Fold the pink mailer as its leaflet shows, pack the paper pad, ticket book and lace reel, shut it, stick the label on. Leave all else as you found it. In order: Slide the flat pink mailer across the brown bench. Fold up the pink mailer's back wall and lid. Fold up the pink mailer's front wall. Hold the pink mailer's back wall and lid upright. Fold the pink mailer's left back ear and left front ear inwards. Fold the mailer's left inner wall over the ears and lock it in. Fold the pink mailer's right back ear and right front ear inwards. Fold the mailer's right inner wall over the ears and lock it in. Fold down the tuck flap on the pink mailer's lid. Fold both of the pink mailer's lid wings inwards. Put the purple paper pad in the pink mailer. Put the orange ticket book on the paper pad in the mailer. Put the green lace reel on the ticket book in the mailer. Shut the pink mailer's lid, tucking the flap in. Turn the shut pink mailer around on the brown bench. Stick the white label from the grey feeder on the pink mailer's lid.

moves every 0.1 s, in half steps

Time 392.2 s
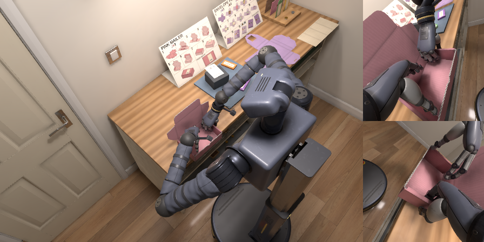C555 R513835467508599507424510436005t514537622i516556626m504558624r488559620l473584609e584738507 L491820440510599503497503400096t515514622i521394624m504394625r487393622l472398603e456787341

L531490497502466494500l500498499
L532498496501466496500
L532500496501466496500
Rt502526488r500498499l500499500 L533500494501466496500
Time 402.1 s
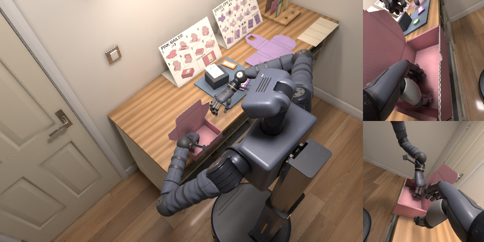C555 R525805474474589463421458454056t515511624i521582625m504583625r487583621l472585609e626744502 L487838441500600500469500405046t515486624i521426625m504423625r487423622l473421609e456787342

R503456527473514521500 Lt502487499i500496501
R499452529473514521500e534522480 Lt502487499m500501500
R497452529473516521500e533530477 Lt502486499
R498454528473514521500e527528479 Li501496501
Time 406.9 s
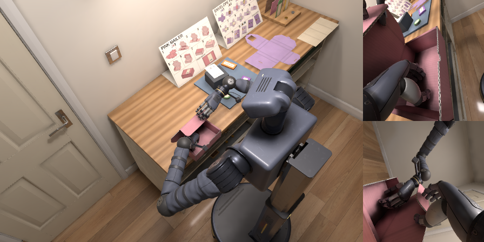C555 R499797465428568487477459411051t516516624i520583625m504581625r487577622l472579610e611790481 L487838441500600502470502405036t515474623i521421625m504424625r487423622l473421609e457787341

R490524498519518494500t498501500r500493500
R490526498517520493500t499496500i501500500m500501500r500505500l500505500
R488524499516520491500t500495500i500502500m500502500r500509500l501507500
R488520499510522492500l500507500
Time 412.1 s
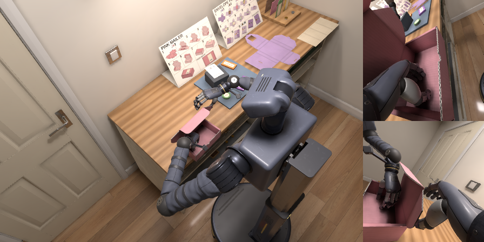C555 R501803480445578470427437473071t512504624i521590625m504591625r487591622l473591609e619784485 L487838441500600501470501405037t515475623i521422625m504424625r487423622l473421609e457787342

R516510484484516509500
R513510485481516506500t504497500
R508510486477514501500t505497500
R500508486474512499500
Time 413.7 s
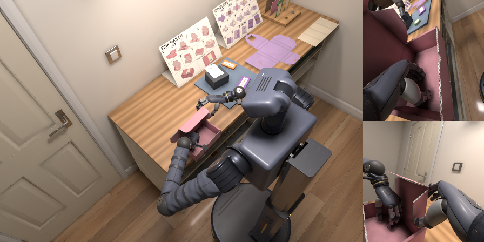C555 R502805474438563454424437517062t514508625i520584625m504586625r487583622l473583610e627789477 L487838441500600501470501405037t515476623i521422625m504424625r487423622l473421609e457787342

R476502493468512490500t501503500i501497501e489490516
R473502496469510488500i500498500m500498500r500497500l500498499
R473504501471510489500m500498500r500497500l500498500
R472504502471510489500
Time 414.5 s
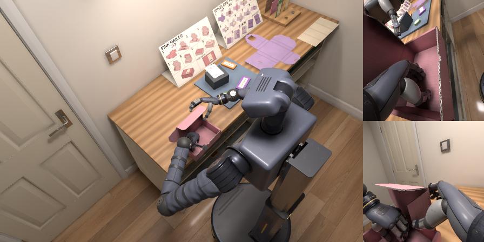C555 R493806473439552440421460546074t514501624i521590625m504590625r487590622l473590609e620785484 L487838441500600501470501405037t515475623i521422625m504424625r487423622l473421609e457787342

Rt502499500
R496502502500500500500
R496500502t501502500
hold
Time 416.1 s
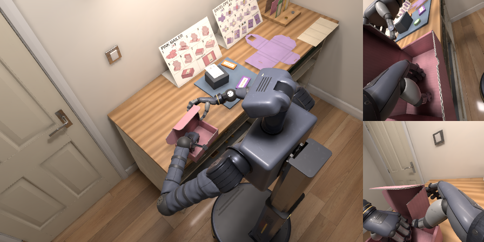C555 R489806475439547436421473555073t515502625i521590625m504590625r487591622l472593608e616782488 L487838442500600501470501405042t514481624i521423625m504424625r487423622l473421609e457787342

R475510514476508486500 Lt502505502
R477510516476508486500t500503500 L500532490498500499500i501501501
R479512517477508481500
R480514518476506478500 Lt502506501
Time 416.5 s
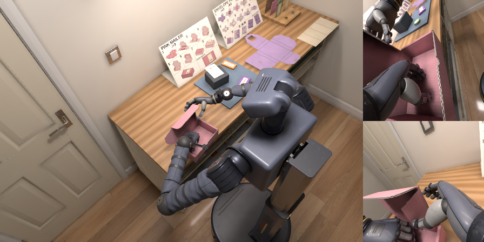C555 R485808477441543431422493562073t515502625i521590625m504590625r487591622l472593608e610775495 L487838442500600501470501405042t514481624i521424626m504424625r487423622l473421609e457787342

R483514517474506477500t500504500 Lt502506501i501501500
R484516516476506478500 Lt502507501
R485510514485506487500e475468519 Lt503507501
R493506507495502494500t500504500
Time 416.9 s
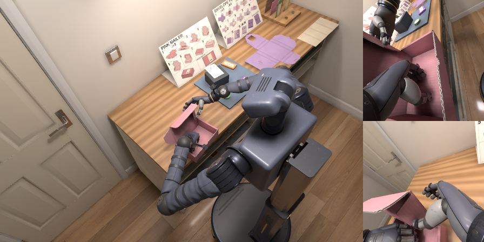C555 R483810480443539427425512565073t515502624i521590625m504590625r487591622l472593608e604767500 L487838442500600501470501405042t514481624i521424626m504424625r487423622l473421609e457787342

R508498496507500505500t500505500 Lt503508501
R522494486517500514500
R531492480522500520500
R534492480522500520500t500502500 Lt503508501
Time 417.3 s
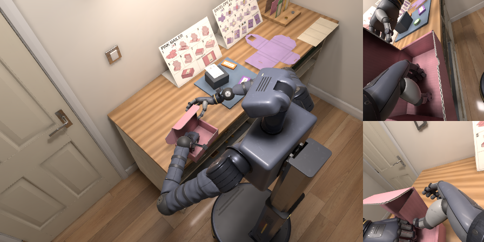C555 R488809477439542432424495565069t515506624i521590625m504590625r487591622l472593608e610768498 L487838442500600501469501405042t515482624i521424625m504424625r487423622l473421609e457787342

R544494489522498513500 Lt503508501
R553496501523496506500 L500532490498498499500
R555496519522496500500t500499500 L498522489498494499500t503509502
R550498533519496497500t500498500 L496514488498492499500
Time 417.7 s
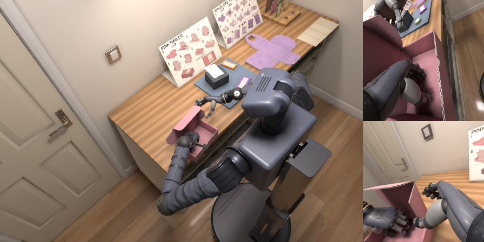C555 R500808479439550439423482562069t515506624i521590625m504590625r487591622l472593608e623771493 L486838442500600500472500404041t514480625i522424626m504424625r487423622l473421609e457787342

R538498544515498496500t500497500 L496504488498490499500t504510501i499500500
R528498547508498496500 L498490486501490498500t504514500i499497500m500497501r500497500l500497500
R526498550506500495500 L510452478515492496500t502520498i499488500m500488501r500489500l500489500
R528498544505500493500t500505500i500495500m500496500r500496500l500496501 L521416470529496493500t498511499i500486500m500486501r500487500
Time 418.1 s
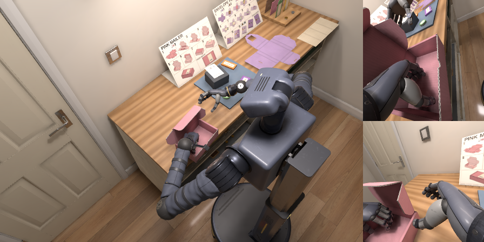C555 R506808490441557442422480560071t515504624i521590625m504590625r487591622l472592608e630771491 L488831438502600507478507403067t518498625i521416626m504416626r487416622l472412610e457787337

R542502510510498485500i500494500m500489500r500489500l500489501 L515414457530500492500t497503499
R558508472518494478500t500506500i500494500m500494500r500494500l500494501 L502426448526502491500t497497500l500497499
R561508457519494477500t500505500i500494500m500495500r500495500l500495500 L481446443516504491500m500499499
R558508455516494477500t500505500i500495500m500497500r500497500 L460464443503506492500
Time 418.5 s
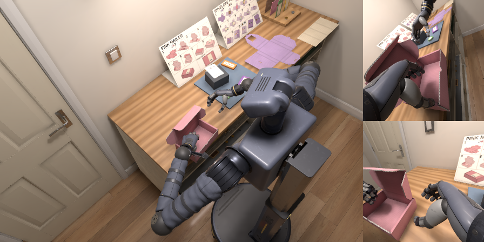C555 R519809485453571448418486555055t515511624i521581625m504582625r487582622l472583609e637758494 L486817428508597522477523406073t515497624i521410626m504410625r487410622l473408608e454777320

R557508457517494475500t500502500i500499500m500499500 L444474444495506494500t500499500
R564514454519494472500t501512499i500494500m500496499 L435474440493508493500
R568512452521492470500t500503500i500498500m500499500 L429470434494510491500
R555510446521490473500t501510499i500494500m500497500 L430460446502510490500e500424451
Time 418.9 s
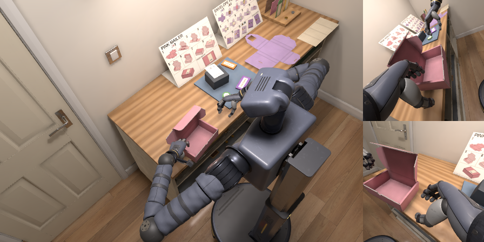C555 R533812475471586457413495549045t515518624i521577625m504579625r487580622l473582609e644751491 L472810415514597518472521406072t515497624i521410626m504410625r487410622l472408608e449756308

R538510441523490477500t500496500i500502500m499501500 L434450469512512486500e511462464
R500512434525486481500 L439444486520514482500e510484478
R456510423528480485500 L440438499525516481500e506498492
R429508416528478488500 L437446527524514483500
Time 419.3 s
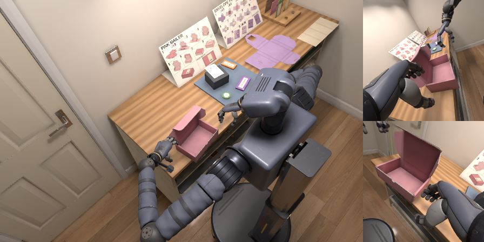C555 R531815460487595472408498538049t515515624i521579625m504579625r487580622l472582609e639760492 L459797413527591530467538414072t515497624i521410626m504410625r487410622l472408608e451750302

R421508413527476489500 L437462556520510485500
R421508413528476491500 L439480580514506488500
R423508415528476491500 L446492592509502491500
R419510434526480491500 L468510595505500496500
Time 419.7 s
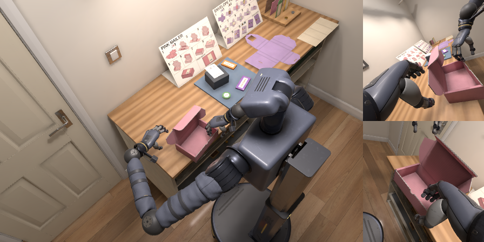C555 R514816443497600491402499521049t515515624i521579625m504579625r487580622l473582609e609781490 L447793430536585538467549419072t515497624i521410626m504410625r487410622l472408608e448766318

R413512464522482493500 L498526591504498498500e492542585
R419524507515488496500 L530544579e501536564
R432542545 L555556565e511538547
R453568550 L549544542e512528528
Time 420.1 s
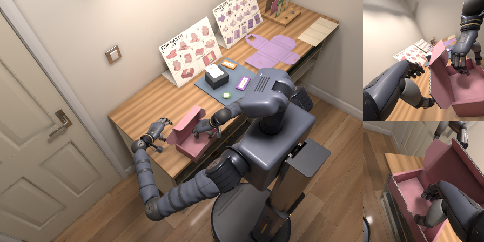C555 R497822446500600500401500514053t516511624i521579625m504579625r487580622l472582609e589785487 L454803446537585538468550420072t515497624i521410626m504410625r487410622l472408608e448775334

R472590534 L526518516
R491610523t497508501
R488500504499500504500t494508500i500503500m500503500r500503500l500503500 L489504505
Rt492513500
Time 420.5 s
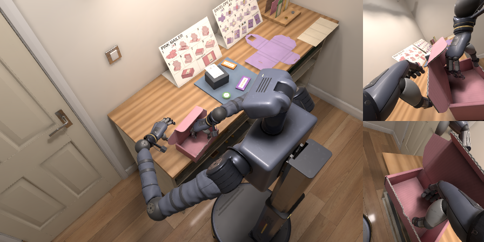C555 R495822447503600499401503514056t516510624i521581625m503581625r487581622l472584609e586784487 L455804447536585539468550420072t515497624i521410626m504410625r487410622l472408608e449776335

Rt495508500r500502500
Rt500501500
Rt501498500
R500502500502496504500t502501500i500499500r500498500l500497500 L498498496
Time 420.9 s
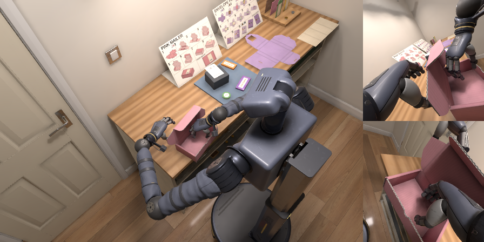C555 R495822447500600499401500513054t514513624i521582625m503582625r487582622l472585609e587784487 L455803447536585539468550420072t515497624i521410626m504410625r487410622l472408608e449776335

R486514510503486502500t501507500i500497500m501499500 L490502493500496500500
R482526515503480502500t501501500i500499500m501500500r500498500 L488500489500492500500
R489534509t500506499i500496500m500498500 L490498486500490500500
R499542502t500497500i500499500m500498500 L494496484500490500500
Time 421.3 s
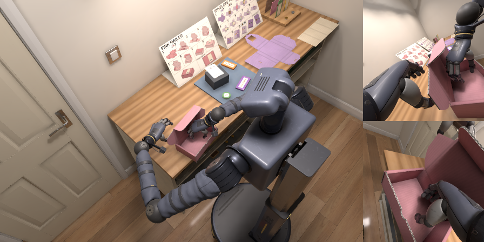C555 R492829449499600501400499504047t515518624i521579625m504581625r487580622l472582609e588784488 L453803445534585541473550418072t515497624i521410626m504410625r487410622l472408608e449775331

R501544496 L498498482500492500500
R500540500 L500498486500494500500
R499534502 L502500494500496500500
R499528502 L509500491503494500500
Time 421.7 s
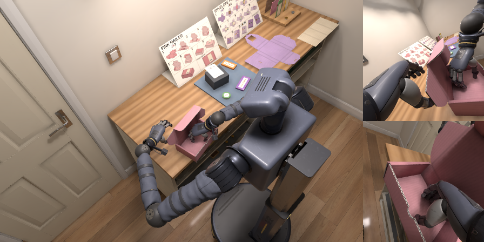C555 R492837449499600501400499504050t515515624i521579625m504580625r487580622l472582609e589787485 L453803443532585543476551417072t515497624i521410626m504410625r487410622l472408608e449774327

R500526500 L524500473508484496500
R501520498 L532498461510476492500
R504522498 L529500469510476490500
L519504484508480486500
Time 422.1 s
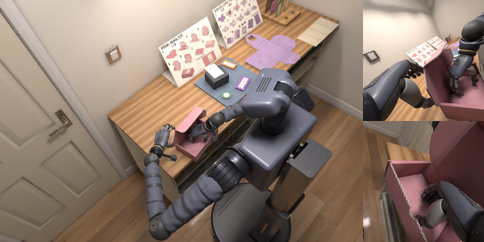C555 R492838448499600501400499504051t513514624i521579625m504580625r487580622l472582609e589787485 L459802436529580553493557418072t514496624i521410626m504410625r487410622l472408608e453772315

R503520502500500500500t502501501 L513506492506482485500
L513506492504482483500
Rt503502501i500501500 L516506494505484482500t502501500
L518506498507486480500
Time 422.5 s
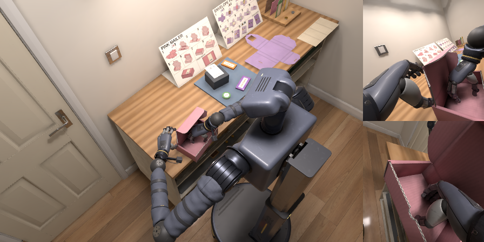C555 R492838449499600501400499503051t514514624i521579625m504580625r487580622l472582609e588787485 L462803435531573560510560421071t514496624i521410626m504410625r487410622l472408608e457773310

Rt503502501 L519506501507486480500
L519506504505486479500t503501500
L515506510502486477500
Rt503502501 L511506515501488474500t504501500
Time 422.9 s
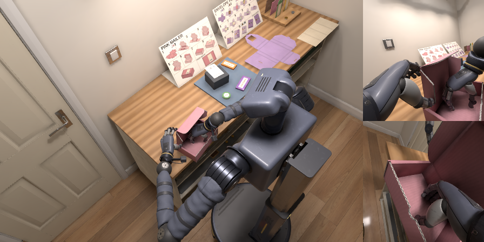C555 R492838449500600501400500503051t514514624i521579625m504580625r487580622l472582609e588787485 L466804436536566566528559425072t514497624i521410626m504410625r487410622l472408608e461777308

Rt504502501 L509504519501488474500
L507506517499488473500
L502504521498490474500
L498504523497490476500
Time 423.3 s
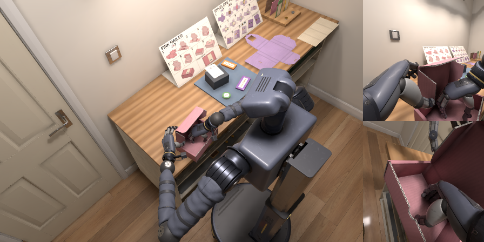C555 R492838449500600501400500503051t514514625i521579625m504580625r487580622l472582609e588787485 L467804440543559569545552427073t515498624i521410626m504410625r487410622l472408608e461778311

L496504524496490475500
Rt504502500 L494506523496490475500
L491506523497490476500t502499501
L491504523496492478500t502498501
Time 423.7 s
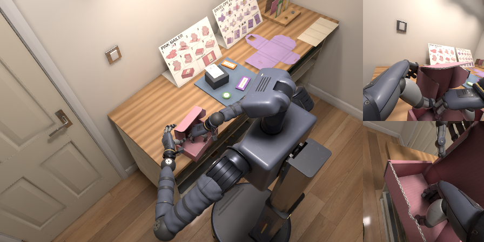C555 R492838449500600501400500503051t514514624i521579625m504580625r487580622l472582609e588787485 L466805444549552570558541430074t516499624i521410626m504410625r487410622l472408608e457777315

Rt505502500 L490504525494492477500
L487506522494492477500t501497500
L485508521493492475500
L483508520490492476500
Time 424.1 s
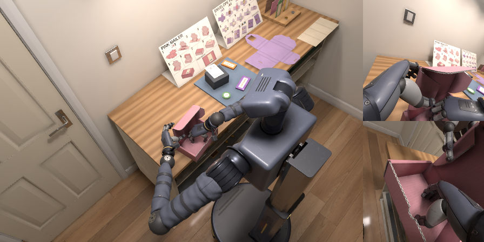C555 R492838449499600501400499503051t515514624i521579625m504580625r487580622l472582609e588787485 L464806449554546571568526431073t516498624i521410626m504410625r487410622l472408608e452774320

L482508519488492475500
L480510518488492475500t500497500
L481512516485492472500
Ri500500501 L482514515482492473500
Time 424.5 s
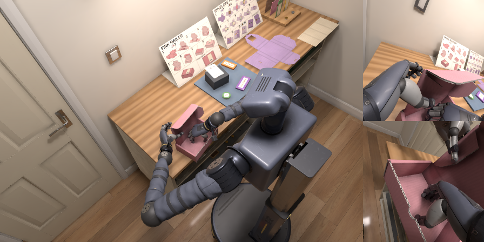C555 R492838449499600501400499503051t515514624i521580625m504580625r487580622l472582609e588787485 L461808452559542569575505434073t516498624i521410626m504410625r487410622l472408608e446767326

L481514513482494473500t499497500
Rt505503501 L485512507488496479500
Rt505503501 L501504491498496499500t499496500
L516496477510498517500
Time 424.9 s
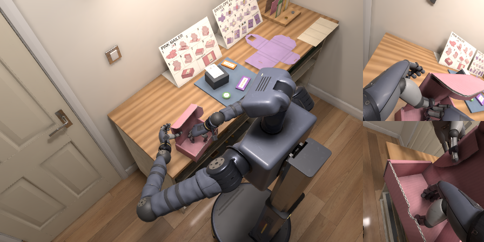C555 R492838449499600501400499503050t515514624i521579626m504580625r487580622l472582609e588787485 L461809452559541569577496436072t516496624i521410626m504410625r487410622l472408608e442761330

L522492472516500523500e528530456
L518492467513502524500e528522453
R503522500 L514494456507504525500e524506448
Ri500501499 L503496443501504523500
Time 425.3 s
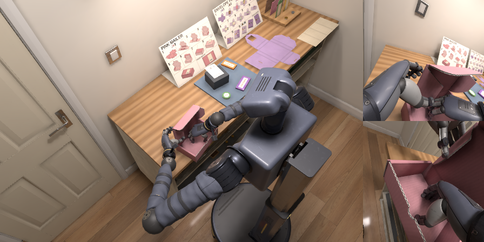C555 R492838449499600501400499503050t515514625i521579626m504580625r487580622l472582609e588787485 L464808443553546571575514435070t515494624i521410626m504410625r487410622l472408608e448765319

L485496441497504522500t500500501
L472498446495504518500t500502500
L461498458493502510500
L454500465494500505500
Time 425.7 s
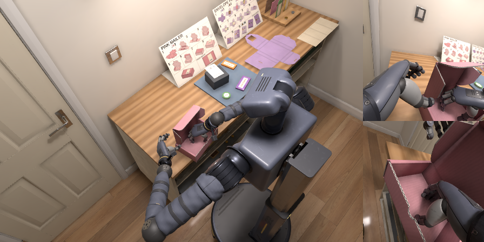C555 R492838449500600501400500503051t515514625i521580625m504580625r487580622l472582609e588787485 L457807431548554569572520433071t515496624i521410626m504410625r487410622l472408608e450759309

L451500468495500504500t500501500
Ri500499500 L459502471495500504500
L476502486
hold
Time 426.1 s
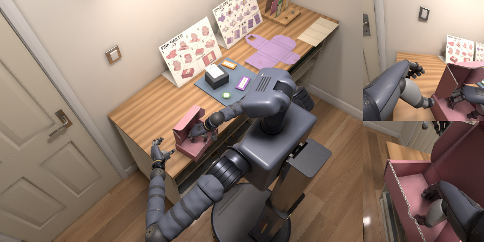C555 R492838449500600501400500503051t515514625i521579625m504580625r487580622l472582609e588787485 L451807426547557567572520433072t515497624i521410626m504410625r487410622l472408608e453759304

hold
Rt504503500
hold
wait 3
R504502498 L492502504500504500500t500494500i500506500m500507500r500507500l500506501
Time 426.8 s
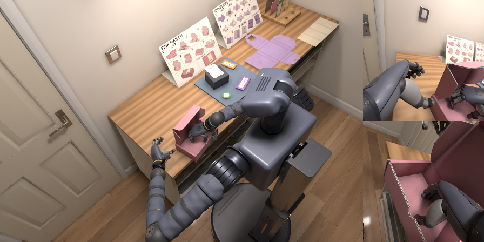C555 R492838449500600501400500503051t515514624i521579625m504580625r487580622l472582609e588787485 L451807427547557567572520433072t515497624i521410626m504410625r487410622l472408608e453759304

R504486498e505494506 L485502504498506499500t500488500i500511500m500512500r500512500l500512501
R498482496499514504500 L482502502498506499500t500489500i500511500m500512500r500512500l500511500
R495488494499528504500t498498500 L482498502500508500500t500497500i500501500m500501500r500504500l500503500
R494496491499536502500t496498500 L483500500500508500500t501487498i500506499m500503499r500503500l500502500
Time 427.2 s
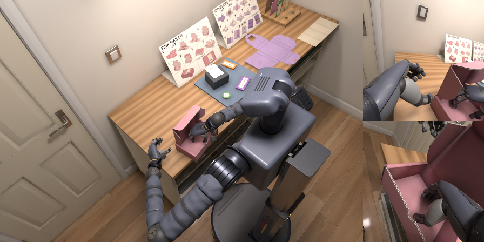C555 R492836448499600500401498513048t518517625i521579625m504580625r487580622l472582609e588788483 L447807427551557564568519429050t515486625i521420626m504421625r487422622l473420609e456764304

R493498493500536500500t497498500 L483500500500506500500t500497500i500504500m500503500
R490500493500534500500 L483500500500506500500t500497500i500503500m500502500
R491502496500534500500t499499500 L483502500500508500500t501487498i500508499m500506500
R492502494500536500500 L482500502500508500500t500502500i500501500m500501500
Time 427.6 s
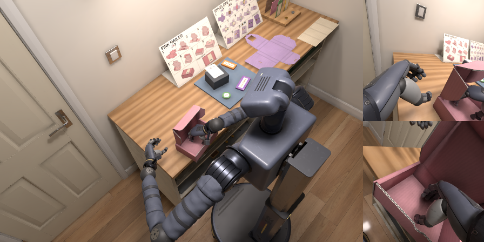C555 R490835447498600500408498539050t515515625i521579625m504580625r487580622l472582609e585794476 L444807427554557561564519426038t515478624i521425625m504424625r488423622l473421609e457768306

R493500493500536500500e477518467 L484500501500506500500i500498500
R493498493502534501500e476516468 L492500501500504500500
R493500493500534500500e475516466
R493502493500534500500e475516463
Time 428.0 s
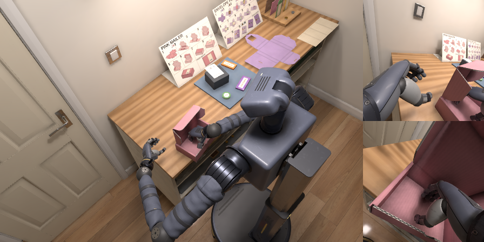C555 R488835445498600500421498562050t515515625i521579625m504580625r487580622l472582609e580798469 L442807427556557560562519424043t515483624i521423625m504424625r487423622l473421609e457770307

R491500496500532500500e472512466
R483500510500520500500
R472500527
R468500536
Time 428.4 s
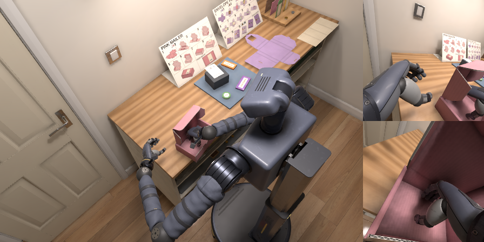C555 R484835447498600501432498573050t515514625i521579625m504580625r487580622l472582609e575799464 L442807427556557560562519424044t515483624i521423625m504424625r487423622l473421609e457770307

R472500534
R483498520
R494498505m500500501
hold
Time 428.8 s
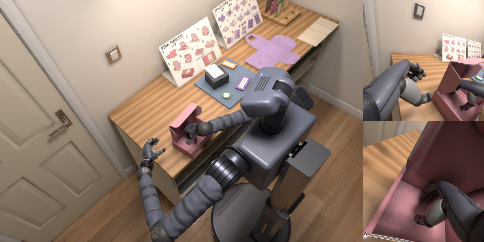C555 R480835452498600500432499573050t515514625i521579625m504580625r487580622l472582609e573798466 L442807427556557560562519424044t515483624i521423625m504424625r487423622l473421609e457770307

R500500500
L500500500
hold
R501500498
L501498498
hold
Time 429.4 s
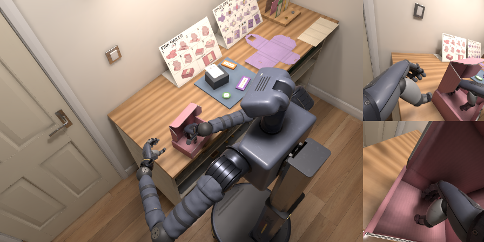C555 R480835452498600501431498573050t515514625i521579625m504580626r487580622l472582609e573798465 L442807427556557560562519424044t515483624i521423625m504424625r488423622l473421609e457769307

hold
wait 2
B501500500
B503500500
B505500500
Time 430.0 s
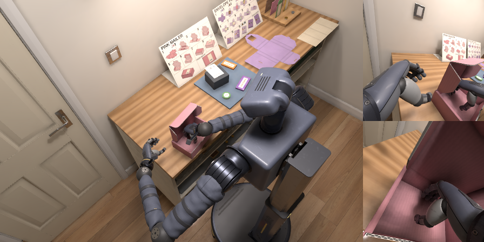C555 R480835452498600501431498573050t515514625i521579625m504580626r487580622l472582609e572798466 L442807427556557560562519424044t515483624i521423625m504424625r487423622l473421609e456769308

B507500500
B508500500
B509500500
Rm500500499 B509500500
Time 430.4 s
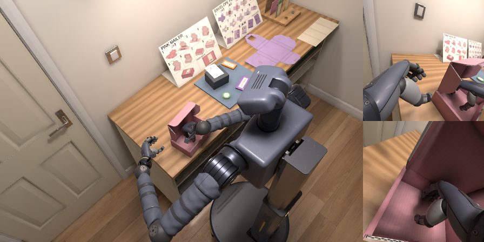C555 R478835454498600501432498573050t515514625i521579625m504580626r487580622l472582609e570798468 L439807430556557560562519424044t515483624i521423625m504424625r488423622l473421609e454769310

B510500500
B510500500
B510500500
B510500500
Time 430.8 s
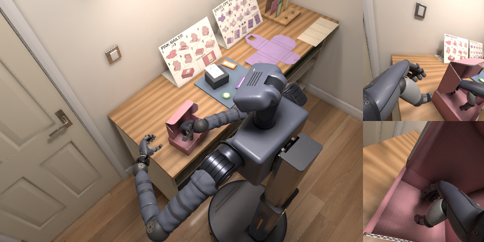C555 R475835458498600501432498573050t515514625i521579625m504579625r487580622l472582609e567798471 L436807433556557560562519424044t515483624i521423625m504424625r487423622l473421609e451769313

B510500500
B509500500
B507500500
Rm500500501 B506500500
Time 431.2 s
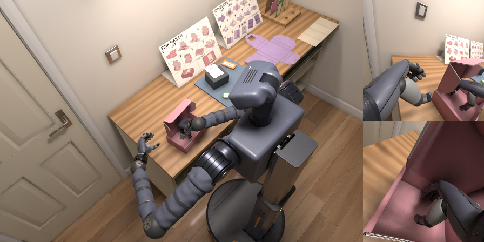C555 R472835461498600501432498573050t515514625i521579625m504579625r487580622l472582609e565798474 L434807436556557560562519424044t515483624i521423625m504424625r487423622l473421609e449769316

L501500498 B505500500
hold
B501500500
B502500500
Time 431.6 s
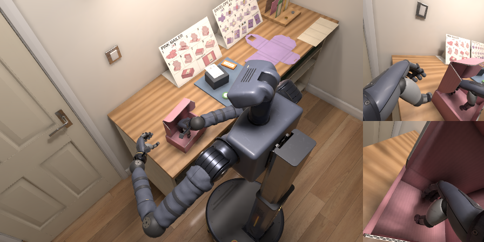C555 R471835462498600501432498573050t515514625i521579625m504579626r487580622l472582609e564798475 L433807437556557560562519424044t515483624i521423625m504424625r487423622l473421609e448769317

B504500500
B506500500
B507500500
B507500500
